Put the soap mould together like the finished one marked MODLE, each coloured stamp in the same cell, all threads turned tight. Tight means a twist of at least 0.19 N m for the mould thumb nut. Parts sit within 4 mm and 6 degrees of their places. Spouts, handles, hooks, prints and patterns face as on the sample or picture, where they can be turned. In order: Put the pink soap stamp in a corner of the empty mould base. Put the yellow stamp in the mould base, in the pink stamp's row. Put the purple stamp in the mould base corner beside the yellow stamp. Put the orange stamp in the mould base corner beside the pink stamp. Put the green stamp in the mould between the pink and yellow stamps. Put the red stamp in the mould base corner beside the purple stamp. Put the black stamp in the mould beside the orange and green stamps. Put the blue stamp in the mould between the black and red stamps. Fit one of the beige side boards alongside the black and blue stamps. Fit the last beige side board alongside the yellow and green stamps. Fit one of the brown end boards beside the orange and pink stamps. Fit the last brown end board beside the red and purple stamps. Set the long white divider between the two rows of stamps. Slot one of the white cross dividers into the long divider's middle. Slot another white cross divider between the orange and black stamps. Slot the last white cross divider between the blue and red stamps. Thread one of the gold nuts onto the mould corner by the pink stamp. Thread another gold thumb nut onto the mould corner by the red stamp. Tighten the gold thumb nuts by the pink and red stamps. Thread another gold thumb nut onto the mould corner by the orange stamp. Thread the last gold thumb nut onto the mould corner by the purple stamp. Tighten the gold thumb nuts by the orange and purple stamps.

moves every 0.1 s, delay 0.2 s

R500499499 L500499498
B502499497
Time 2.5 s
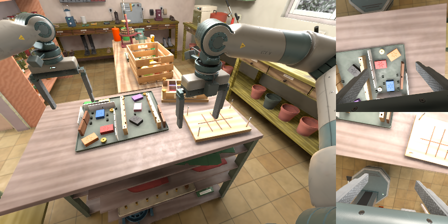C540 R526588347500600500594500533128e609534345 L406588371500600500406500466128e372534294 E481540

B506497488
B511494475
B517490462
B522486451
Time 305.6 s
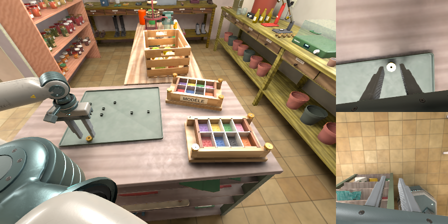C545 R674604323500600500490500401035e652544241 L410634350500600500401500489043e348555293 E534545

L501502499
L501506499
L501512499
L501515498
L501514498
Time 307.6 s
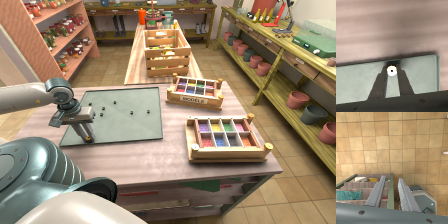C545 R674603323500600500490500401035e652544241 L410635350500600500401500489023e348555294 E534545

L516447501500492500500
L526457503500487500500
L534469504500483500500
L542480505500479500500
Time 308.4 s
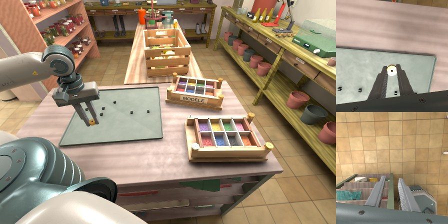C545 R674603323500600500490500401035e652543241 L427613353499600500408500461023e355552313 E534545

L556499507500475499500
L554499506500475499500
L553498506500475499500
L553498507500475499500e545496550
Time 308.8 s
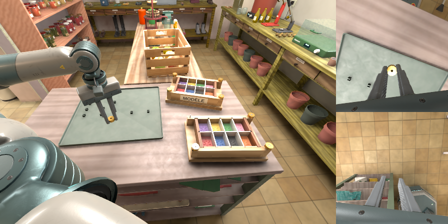C545 R674603323500600500490500401035e652543240 L448613356500600500425500434023e366551333 E534545

L553499507500476500500e548495548
L553499507500476500500e550494546
L553499507501475500500e551496543
L553498507501475499500e550496538
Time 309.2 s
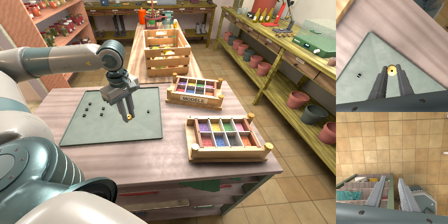C545 R674604323500600500490500401035e652544240 L465613359500600499446499416023e381550349 E534545

L553498507501475499500e551496535
L553499507500476499500
L553499507500475499500
L554499507500475500500
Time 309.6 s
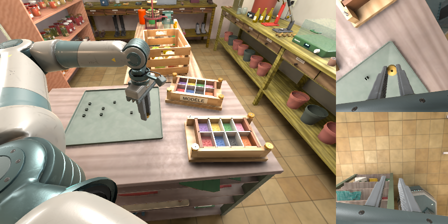C545 R674603323500600500490500401035e651543240 L483612361500600500471500404023e398547361 E534545

L553499507501475500500
L553499507501476500500
L553499507501476499500
L552499507501477499500
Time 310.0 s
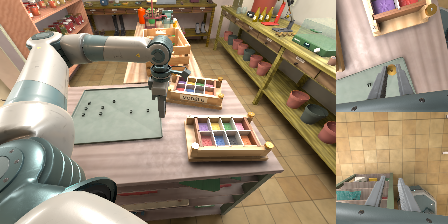C545 R674602323500600500490500401035e651543240 L498612364499600499496499400023e416546370 E534545

L550499507501478499500
L544499506501481499500
L536499505500483499500
L526499503500487499500e528496504
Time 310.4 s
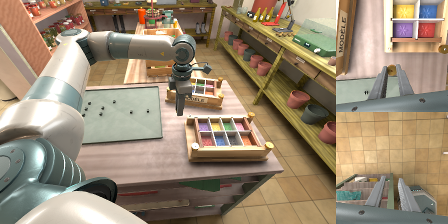C545 R674603323500600500490500401035e651543240 L515612367500600500522500403023e432546374 E534545

L517499502500490500500e518498503
Le512496501
Re498499504 L503499500
hold
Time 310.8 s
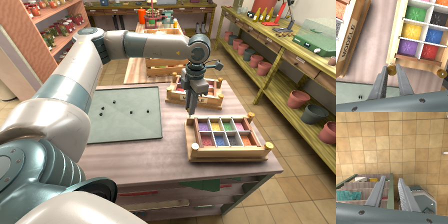C545 R674603323500600500490500401035e651543240 L524613368500600500537500407023e439546375 E534545

hold
hold
hold
hold
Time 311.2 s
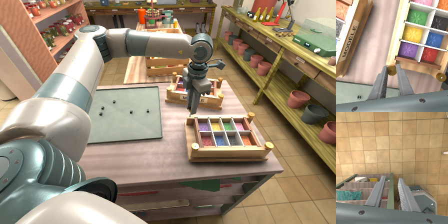C545 R674603323500600500490500401035e651542240 L524612368500600500538500407023e440544375 E534545

hold
L498499499
hold
hold
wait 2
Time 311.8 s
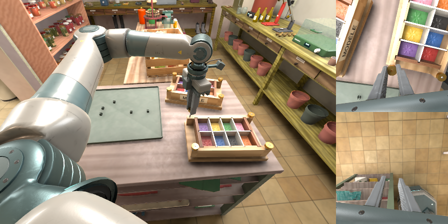C545 R674603323500600500490500401035e651542240 L524612368500600500538500407023e439544375 E534545

L499504499
L499508499
L498512499
L499511500
L499510500
L499508499
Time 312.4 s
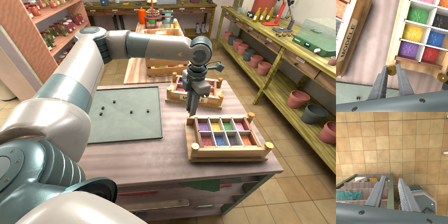C545 R674603323500600500490500401035e651542240 L524615368500600500538500407023e439546375 E534545

L499505499
hold
hold
hold
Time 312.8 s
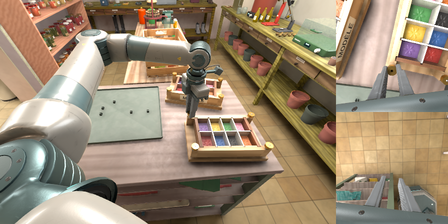C545 R674603323500600500490500401035e651542240 L524618368500600500538500407023e439548375 E534545

R495499499500497499504 L500499499500478499506
R489499500500494499500 L500499499500456499500
R477499501500489500500 L499499499500438500500
R467499502500486500500 L499499499500433500500
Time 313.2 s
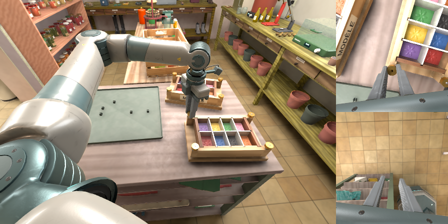C545 R672603323500600500494500400039e651542239 L524618368500600500562500421023e439548375 E534545

R457500502500482500500 L499499499500431500500
R452501503500479500500 L499499499500431500500
R449501503500477500500 L499499499500431500500e504498500
R448501503500476501500 L499499499500431500500
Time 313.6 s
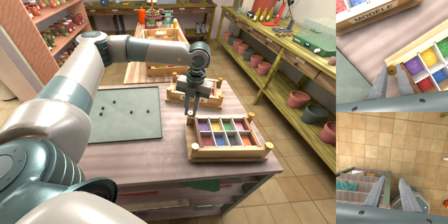C545 R661603324501600500511500401039e652542238 L524618368500600500598500478023e439549375 E534545

R447501503500476501500 L500499500500431500500
R447500503500476501500 L500499500500431500500
R447501503500476501500 L499499499500431500500
R448501503500476500500 L499500499500434500500
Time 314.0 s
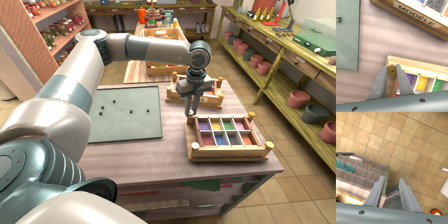C545 R642603325500600501541500409039e651542240 L524617368500600500579500561023e439547375 E534545

R448501503499476500500 L499502499500452500500
R448501503499476500500 L499505499
R447501503499476501500e491499520 L499507499
R447501503500476501500 L499507499500501500500
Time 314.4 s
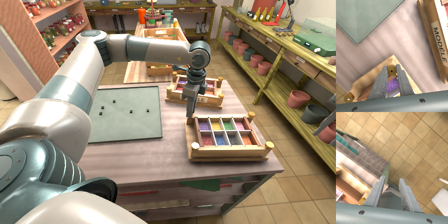C545 R627603326501600500562500421039e649543244 L524618368500600500540500592023e439548375 E534545

R445502503500476501500 L499505499500521500500e502500500
R443504503500477500500 L499502499500543500500
R446507503500478500500 L499500499500560500500
R453509503500479500500e488504523 L499500500500567500500
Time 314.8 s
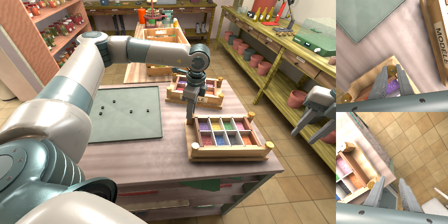C545 R609604328500600500581500441039e646542251 L524619368500600500554500584023e439547375 E534545

R465513502500482501500 L499500500501569500500
R475515501500486501500 L499500500501569500500
R485515500500491501500 L499500500501570500500
R491513499 L499500500500570500500
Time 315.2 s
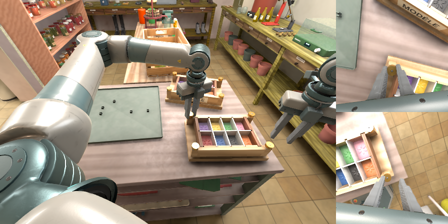C545 R596609329500600500591500460039e643545258 L524620368500600500597500523023e440549375 E534545

R496508499500498500500 L499500500500570500500e501500500
L499500500501569500500
L499500500501569500500
L499500500501570500500
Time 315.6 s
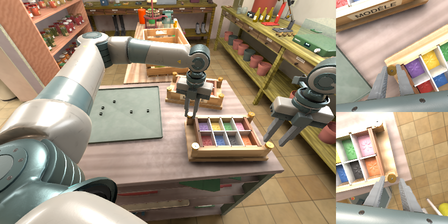C545 R594612329500600500593500464039e642546259 L524619368500600500579500439023e439548375 E534545

L499500500500570500500e501500500
Re500499501 L499500500500570500500
L500500500500569500500
L500500500501569500500
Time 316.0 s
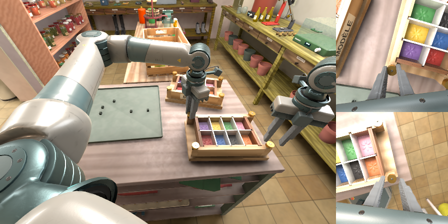C545 R594611329500600500593500464039e642547259 L524619368500600500513500401023e439548375 E534545

L500500499500569500500
L500500499500570500500
L500500499500570500500
L499500499500570500500
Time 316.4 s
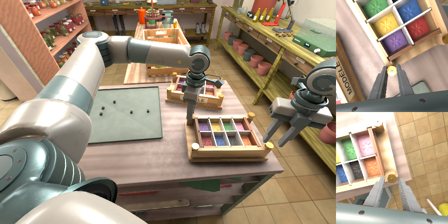C545 R594613329500600500593500464039e642547259 L524621368500600500447500415023e440549375 E534545

L499500499500569500500e501502501
L499500499500569500500
L499500499500569500500
L499500499500569500500
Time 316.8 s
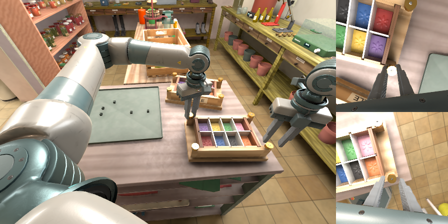C545 R594614329500600500593500464039e642548259 L524622368500600500402500478023e439551375 E534545

Re499500501 L499500499500569500500e501500500
Re500503500 L499500499500569500500
L499500499500569500500
L499500499500569500500
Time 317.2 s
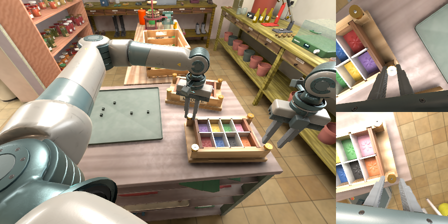C545 R594614329500600500593500464039e642547259 L524621368500600500416500554023e440550375 E534545

L499500499500569500500
L499500499500566500500
L499500499500548500500
hold
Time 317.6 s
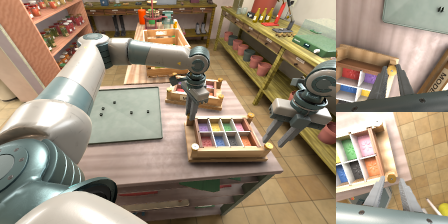C545 R594614329500600500593500464039e642548259 L524621368500600500486500599023e439550375 E534545

hold
hold
hold
hold
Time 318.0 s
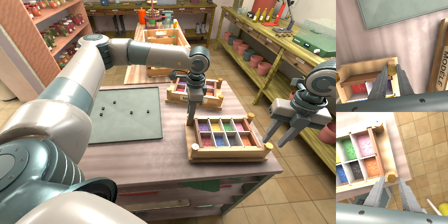C545 R594614329500600500593500464039e642548259 L524621368500600500501500600023e439551375 E534545

R499504499 L499500499500496500511
R499509499 L499500499500489500500e502497500
R499515499 L499500499500470500500
R500516499 L500499499500450500500
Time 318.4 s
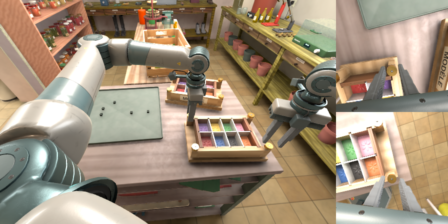C545 R594615329500600500593500464039e642548259 L524622368500600500497500600034e439551375 E534545

R500515499 L500498499500435500500
R500512499501497500500 L500498499500429500500
R500508499501483500500 L500498499500427500500e502501501
R500504499500467500500 L500499499500427500500
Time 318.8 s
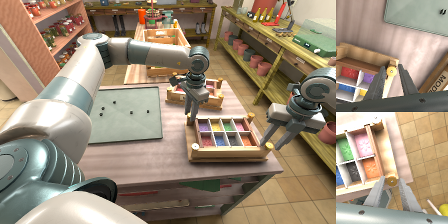C545 R594620329500600500594500465039e642551259 L524621368500600500431500572034e439550375 E534545

R500501499500455500500 L500499498500427500500
R500500499500450500500e499501502 L500500498500427500500e502499500
R500499499500448500500 L500499499500427500500
R500498499500450500500 L500498499500427500500
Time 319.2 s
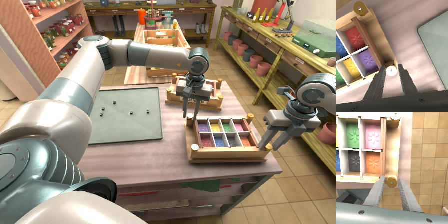C545 R594622329500600500600500506039e642553259 L524623368500600500400500508034e439551375 E534545

R500498499500464500500 L500498499500427500500
L500498499500427500500
L500499499500426500500e501501501
L500499499500426500500
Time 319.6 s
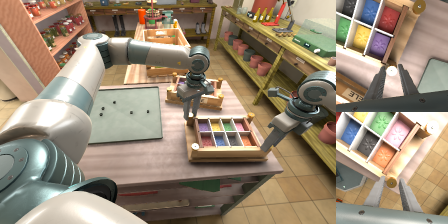C545 R594621329500600500587500549039e642551259 L524621368500600500427500432034e440550375 E534545

L500499499500427500500
R500500499501500500500e500501501 L499500498500427500500e501499500
R500499499e500503501 L499499499500427500500
Re500503501 L499499499501427500500
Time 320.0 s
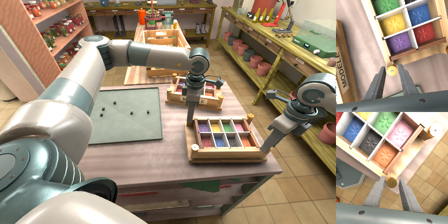C545 R594622329500600500587500550039e642552259 L524622368500600500512500401034e440551375 E534545

R500498498500500500500 L500498499500427500500
L500498499500427500500
L500499499500426500500
L500499499500426500500e502501501
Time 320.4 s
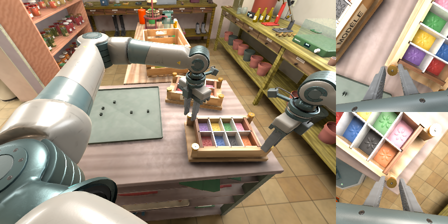C545 R594621329500600500586500550039e642551259 L524621368500600500582500442034e439550375 E534545

Re499502502 L500499499500427500500
L500498498500427500500e503497500
L500499498500427500500
L500498499500427500500
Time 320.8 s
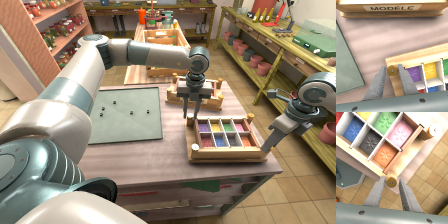C545 R594621329500600500587500550039e642552259 L524622368500600500599500512034e439550375 E534545

L500498499500427500500
L500499499500430500500
L500499499500450500500
L500499499500472500500
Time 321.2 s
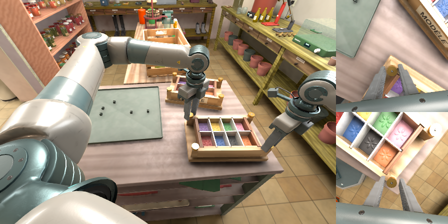C545 R594620329500600500586500550039e642551259 L524621368500600500559500581034e439550375 E534545

hold
R500499499500500500496 L500499499500497500496
hold
R499499499500500500496 L500499499500500500496
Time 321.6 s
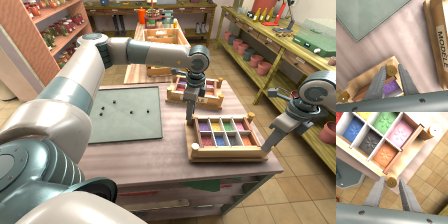C545 R594620329500600500587500550037e642551259 L524621368501600500537500593030e439550375 E534545

R499499499500500500496
R500500499500500500496 L500499499500501500496
R500500499500500500496
R500500499500500500496
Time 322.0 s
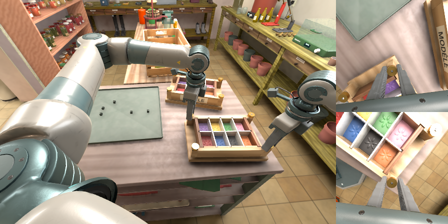C545 R594620329500600500587500550029e642551259 L524621368500600500537500593026e439550375 E534545

R500500499500500500496
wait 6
L501499499
hold
hold
R500500499500522500500 L501499499501521500500e503498501
R500500499500544500500 L501499499501543500500
R500500499500561500500 L501499499501561500500
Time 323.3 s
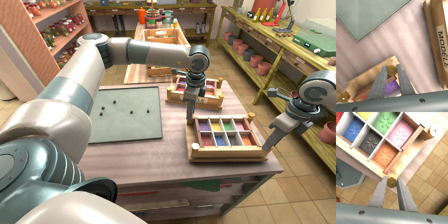C545 R594620329500600500587500550027e642551259 L524621368500600500538500592026e439550375 E534545

R500500499500567500500 L501499499500567500500
R500500499500568500500 L501499499500569500500
R500500499500569500500e499503502 L501499499500570500500e502499500
R500500499500569500500 L501499498501570500500
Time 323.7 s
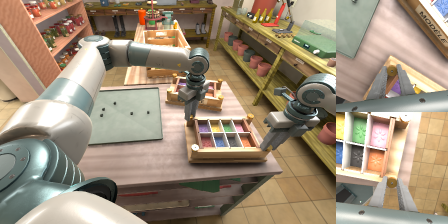C545 R594622329500600500599500486027e642553259 L524623368500600500586500551026e440552375 E534545

R500500499500569500500 L500499498501569500500
R499500499500569500500 L500499498500569500500
R499500499500569500500 L500499498500569500500e503498500
R499500499500569500500 L500499498500569500500
